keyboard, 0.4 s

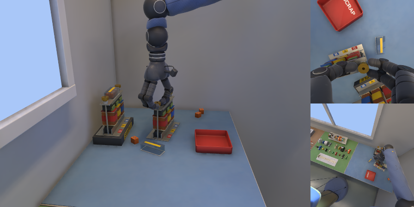R 5 330 894, 0 100 0, -67 0 -74, 24, tips 0 -24 159, 15 23 160, -15 22 160. Base. Camera 1322, 0 34 94, 100 1 0

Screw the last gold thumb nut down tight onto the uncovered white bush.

> a2 q42
